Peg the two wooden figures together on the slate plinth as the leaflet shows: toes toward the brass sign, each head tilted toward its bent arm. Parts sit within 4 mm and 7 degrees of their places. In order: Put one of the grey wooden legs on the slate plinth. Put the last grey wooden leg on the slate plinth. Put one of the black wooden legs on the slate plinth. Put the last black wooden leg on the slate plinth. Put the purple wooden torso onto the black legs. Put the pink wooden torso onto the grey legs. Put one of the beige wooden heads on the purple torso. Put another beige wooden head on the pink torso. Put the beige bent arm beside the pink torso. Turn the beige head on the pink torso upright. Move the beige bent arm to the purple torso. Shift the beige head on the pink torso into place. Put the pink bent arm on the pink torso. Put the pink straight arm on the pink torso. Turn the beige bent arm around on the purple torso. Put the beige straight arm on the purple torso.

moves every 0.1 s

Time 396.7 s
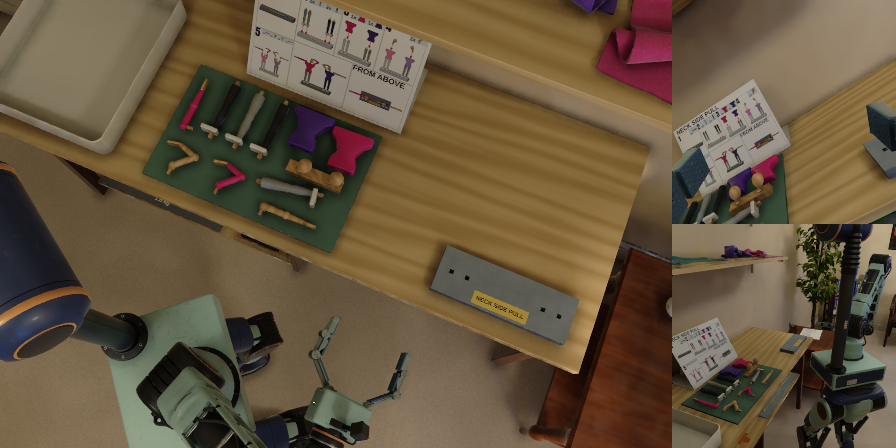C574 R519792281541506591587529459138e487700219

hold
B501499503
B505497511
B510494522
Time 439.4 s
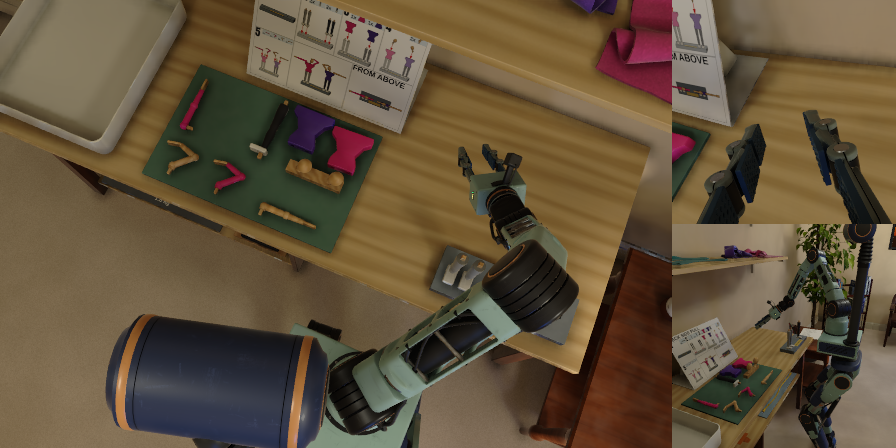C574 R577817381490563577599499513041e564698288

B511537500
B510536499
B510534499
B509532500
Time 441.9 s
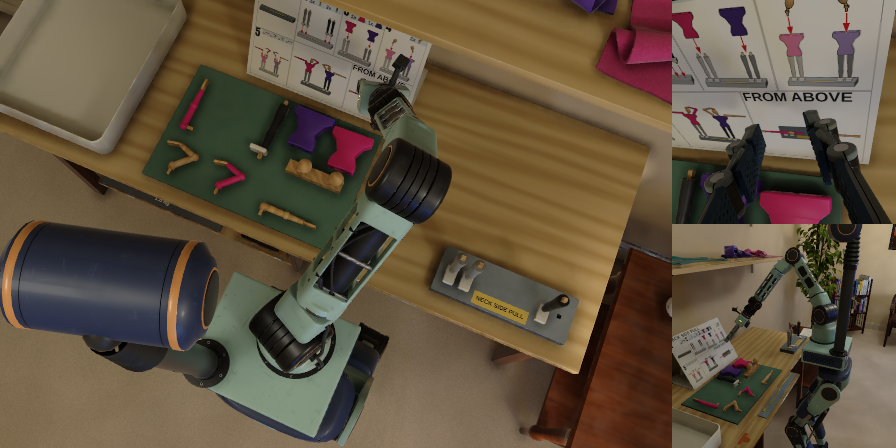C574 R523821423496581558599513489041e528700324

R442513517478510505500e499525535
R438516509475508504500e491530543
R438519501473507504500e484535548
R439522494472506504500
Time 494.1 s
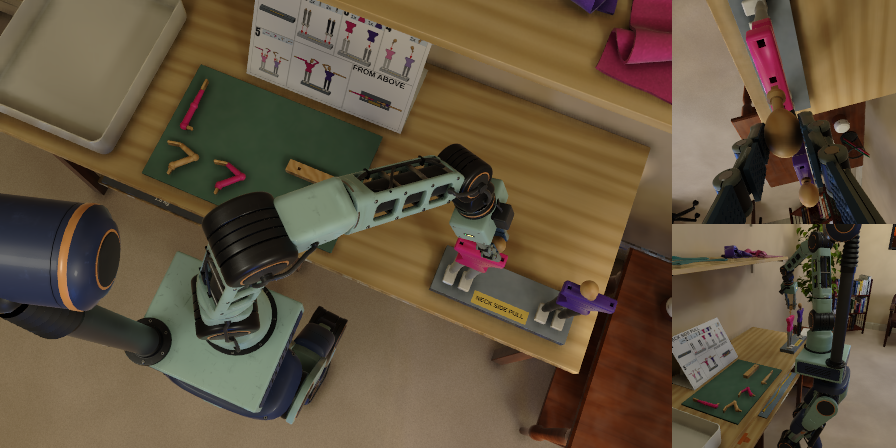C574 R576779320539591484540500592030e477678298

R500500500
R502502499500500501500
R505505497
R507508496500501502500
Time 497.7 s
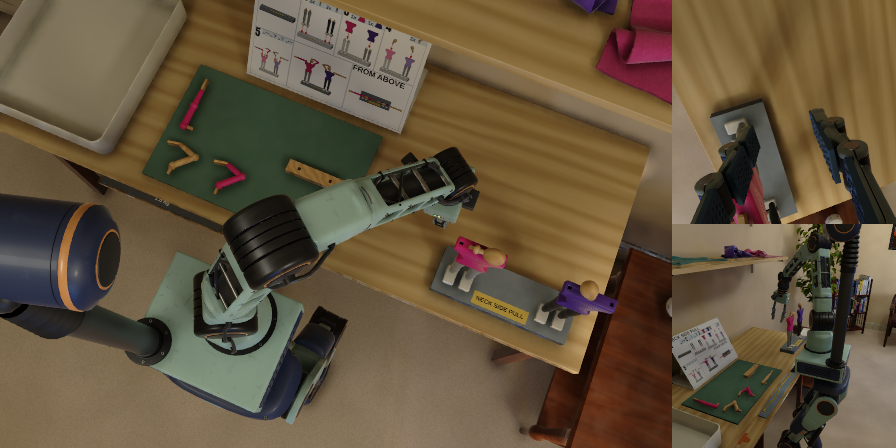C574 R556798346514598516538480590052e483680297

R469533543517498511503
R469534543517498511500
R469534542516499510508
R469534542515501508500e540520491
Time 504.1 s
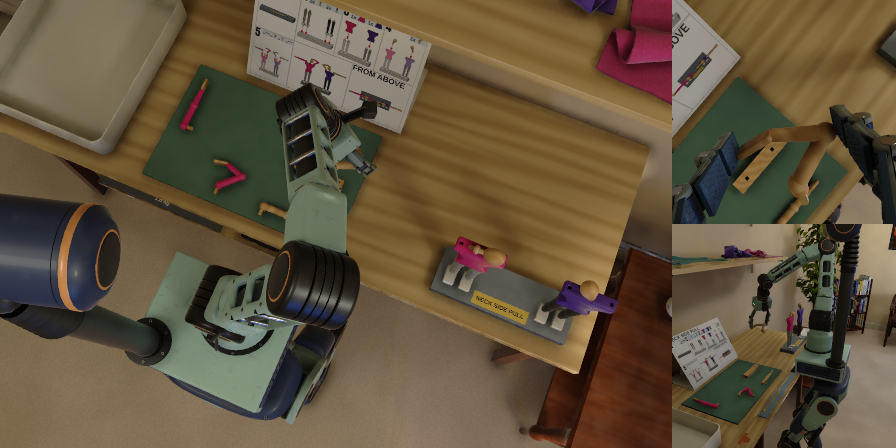C574 R516791372535592516552495415087e496685285

R558483478506504491500
R558484477507504490500
R558486477507503489500
R557487476506502489500
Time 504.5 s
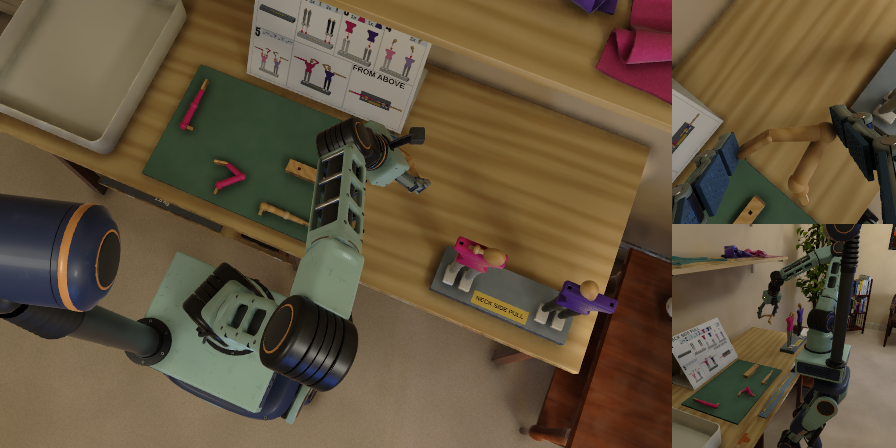C574 R542785361548585523547497412087e495688269

R558488475506503489500
R558489475507502489500
R558489475508501488500
R558489473509501488500
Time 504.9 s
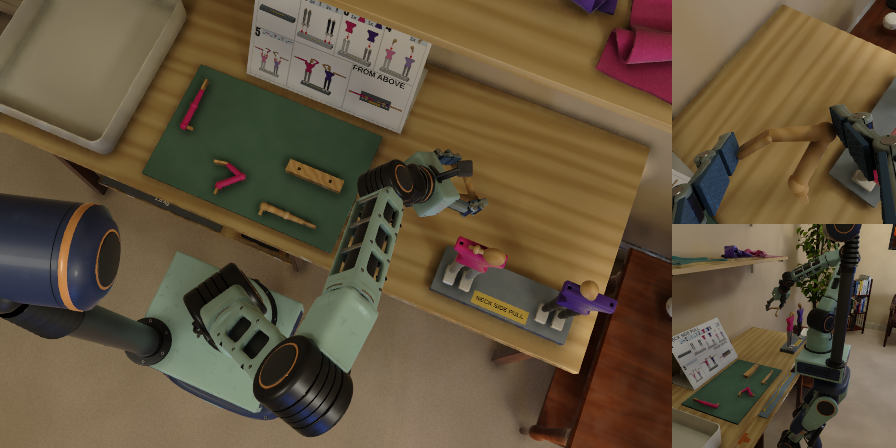C574 R567779350562573530545499411087e493692256

R557488472509501488500
R556488471510499487500e508526464
R556489469511497486500e513541453
R553489466513494486500e511558442
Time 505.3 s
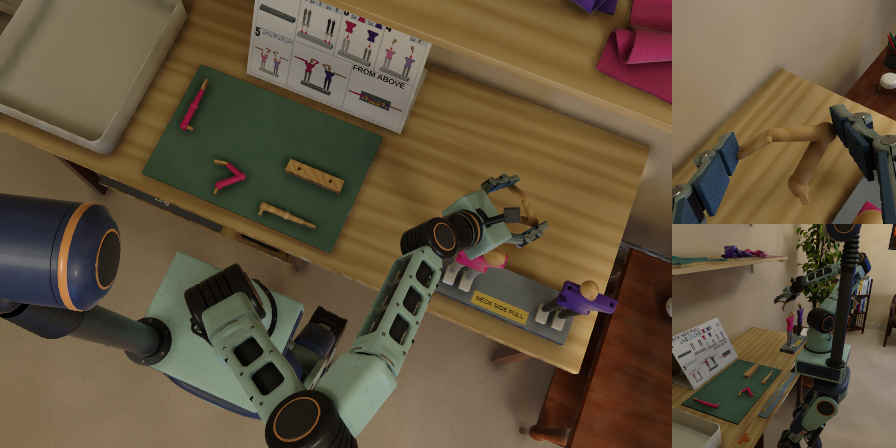C574 R591774336572555542549503413087e496703241

R547489464515491485500e505572437
R530492464517486485500e493578438
R511496467518482485500e483574448
R492498474516479487500e478558463
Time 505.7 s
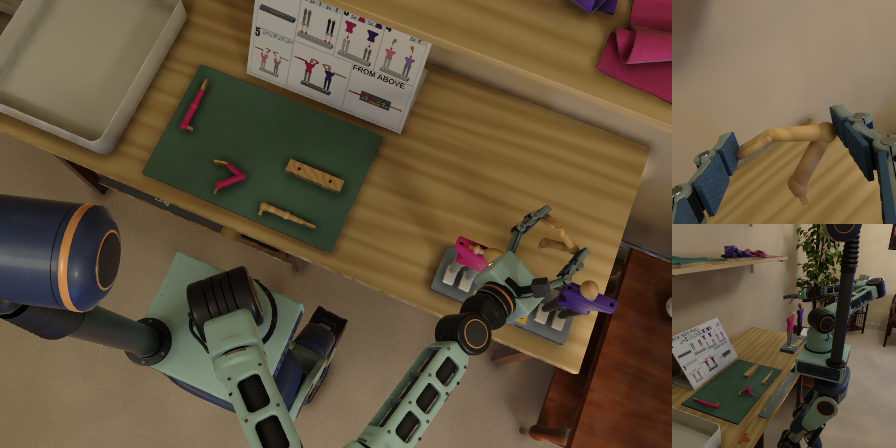C574 R601771321568526569569510428087e492731216

R479501480514478489500e480542476
R474503483513479491500e486530485
R476504483513480491500
R481511488509484494500
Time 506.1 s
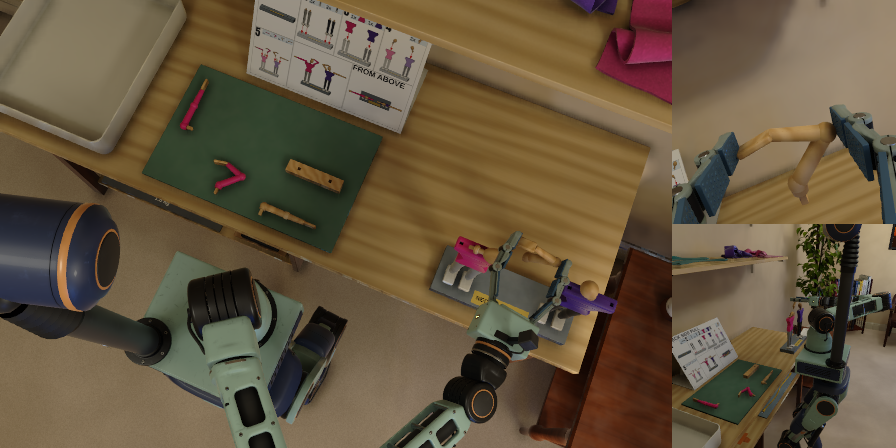C574 R590772313546503589588510454087e485747208

R489515494505490497500
R495510499502495499500
hold
R500501501500500500500
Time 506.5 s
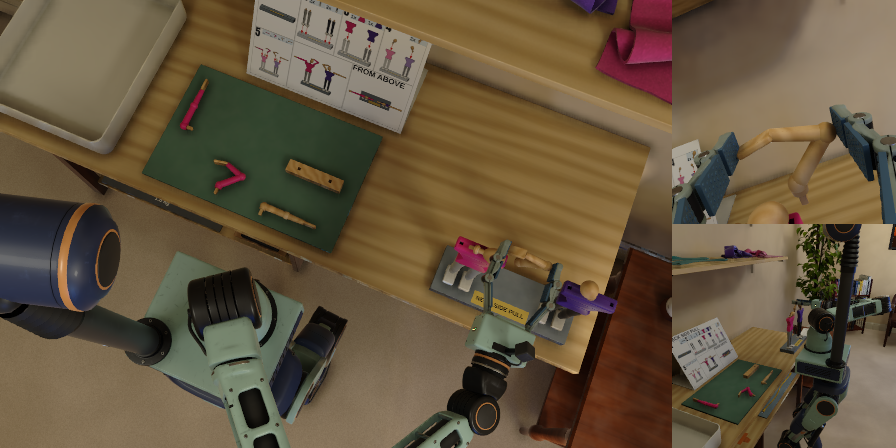C574 R588776312540500592591510460087e486752208

hold
R500500500
hold
hold
R495502504499500500500
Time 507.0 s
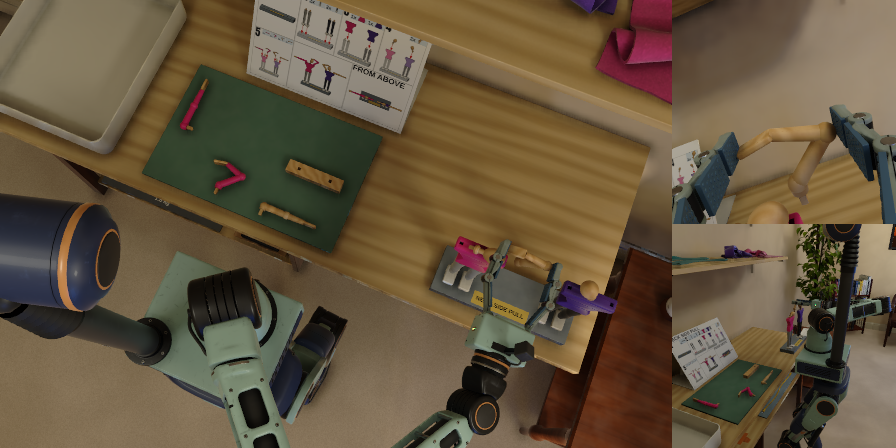C574 R588776312540500592591509460087e486752208

R491505507
R489506507499501500500
R489507507498501500500
R493507505
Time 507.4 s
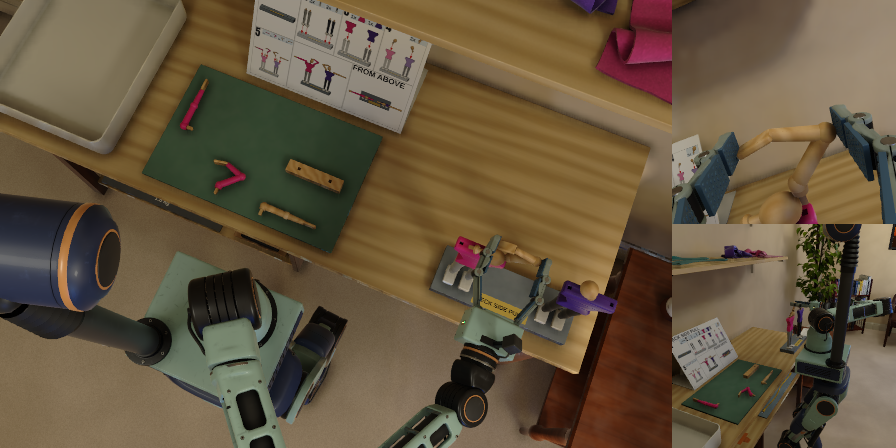C574 R584778315541501591591508459087e484753206

R498507502
R500506500
R500506500
R500506500
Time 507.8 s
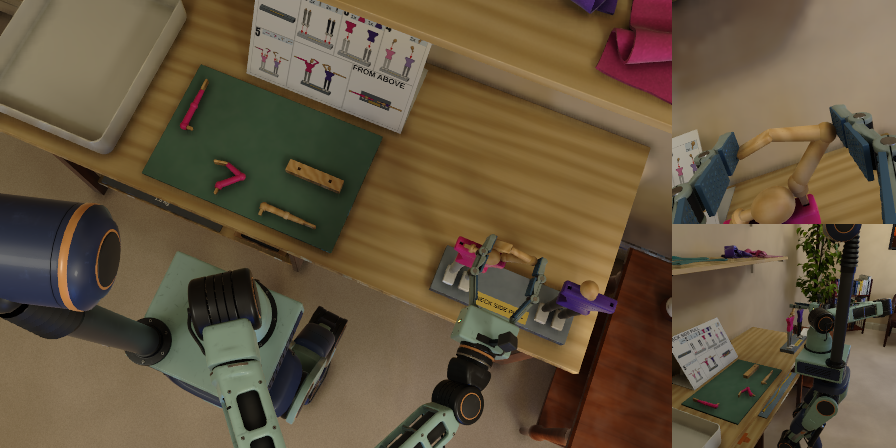C574 R583781315541502591591508459087e484755206

R500505500
R500503500
hold
hold
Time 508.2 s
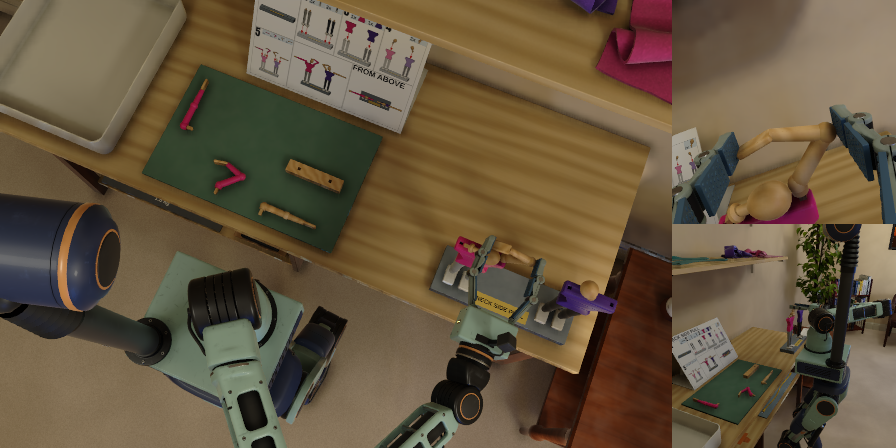C574 R583783315541502591591508459087e484756206

hold
R500504500
R500507500500500500513
R500506500
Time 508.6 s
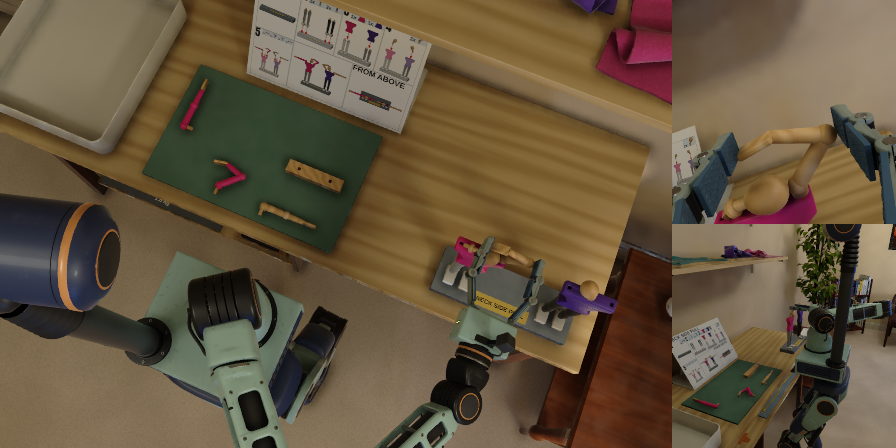C574 R583784315541502591591508459093e485757206

hold
hold
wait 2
R499500498
R494500487
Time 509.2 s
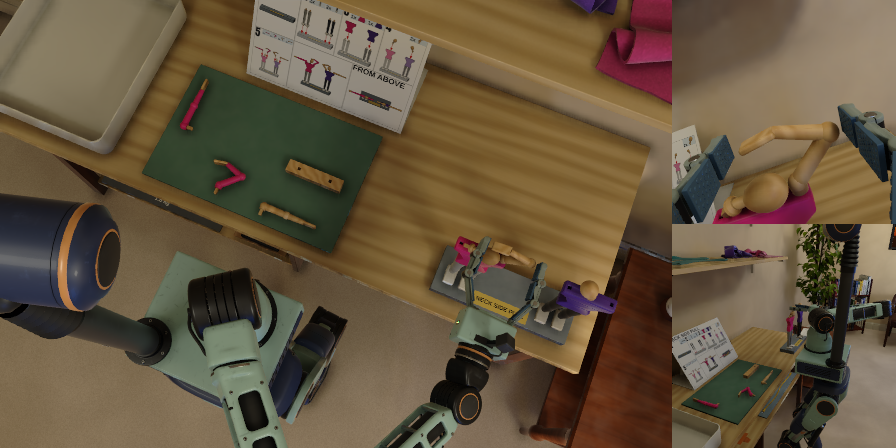C574 R583785315541502591591508459100e484757206

R487497477500499500500
R477487482499492499500e485479499
R469477496497483499500
R464469513495475498500
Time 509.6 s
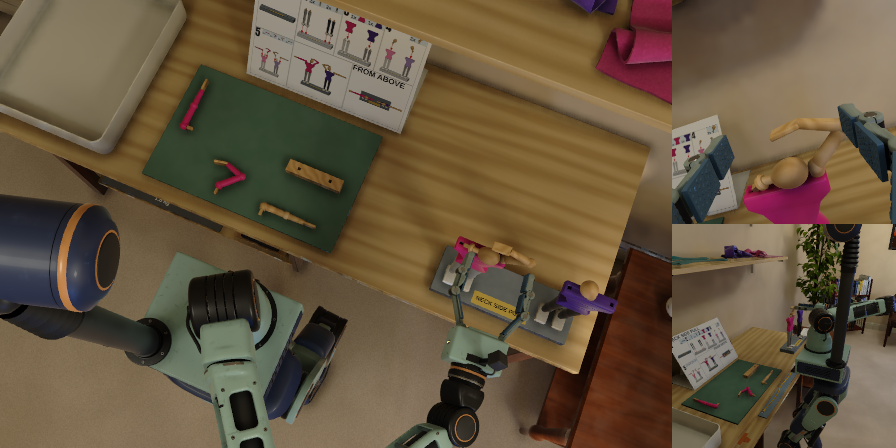C574 R573779308530504595595507470100e479747206

R462465526494471497490
R464468529493469496500e532467523
R467474527492469496478e537475525
R473483522491470495500e540480528
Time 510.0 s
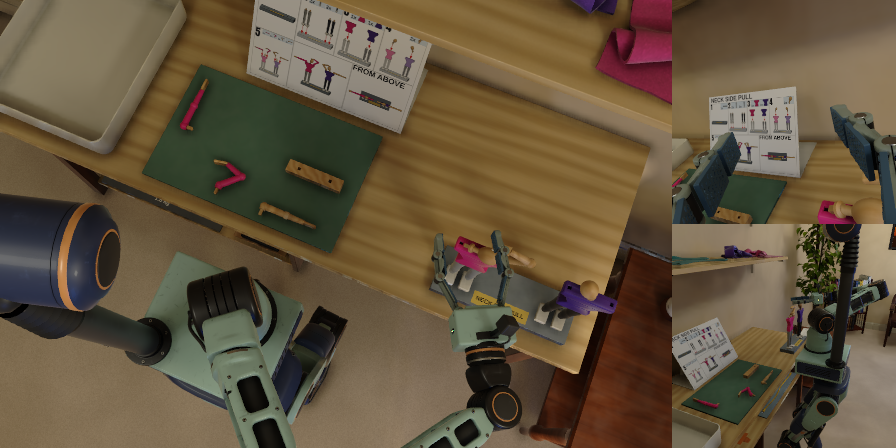C574 R558767319488515598599502512084e491732216

R478491518490471494478e541485530
R485498513492477494500
R491501508494483495500
R495501503496491497500
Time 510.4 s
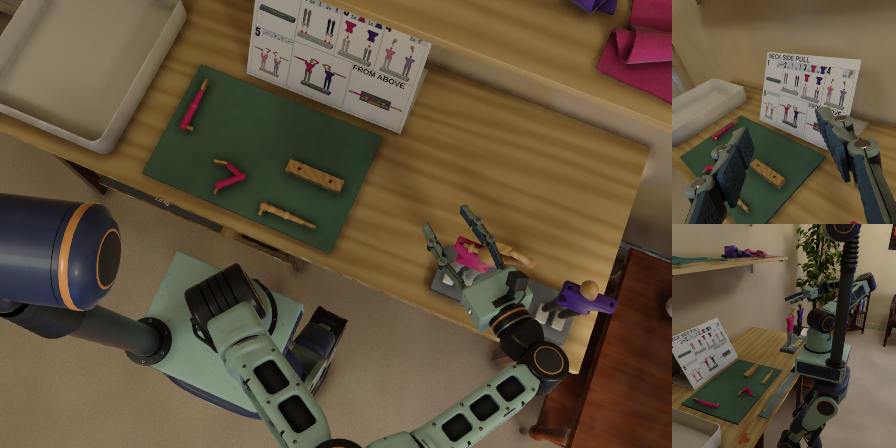C574 R551765324457529585589498546062e505727227

R498500502499497499500
hold
hold
hold
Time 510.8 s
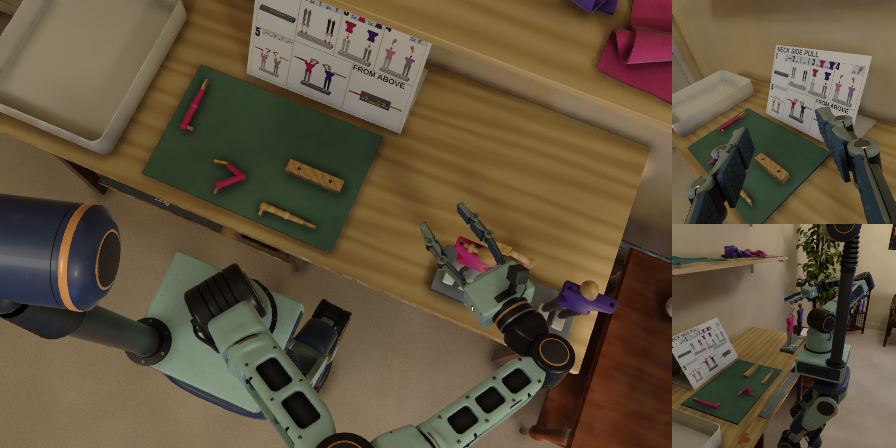C574 R551765325455530584588498548062e506726228

B500498500
B499494500
B497489500
R501500499 B496484500
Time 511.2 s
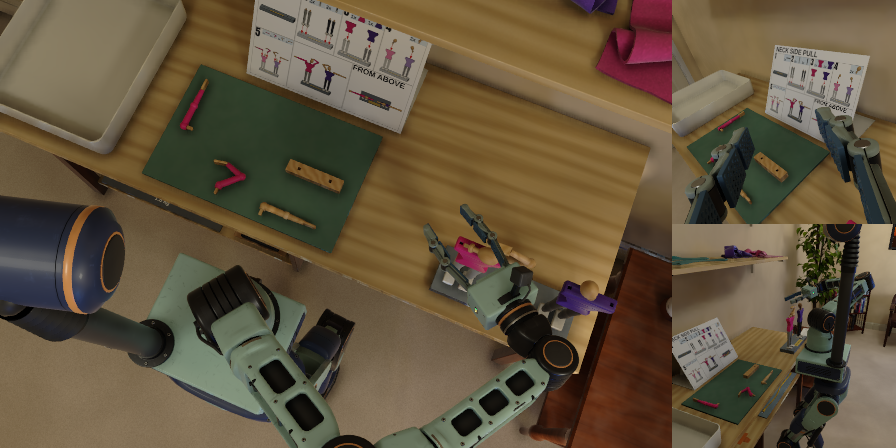C574 R553765324455530584588497548063e508726226

B496480500
B496476500
B495473500
B494470500
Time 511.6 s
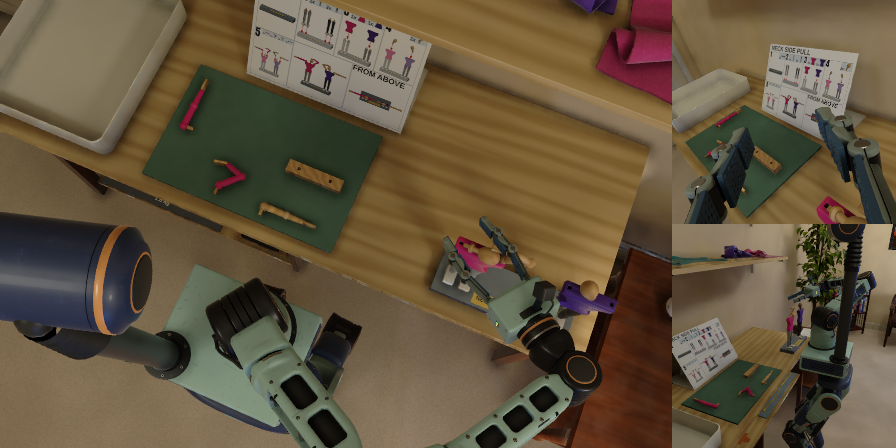C574 R562765318455530584588497548063e517726220

B493468499
B493466499
B493464500
B492463500
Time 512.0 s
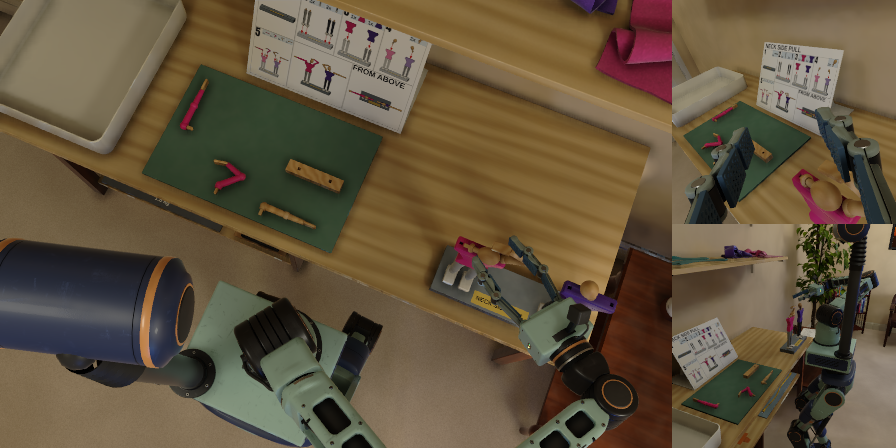C574 R574765309455530584588497548063e529726212

B492463500
B493463500
B493464500
B493465499
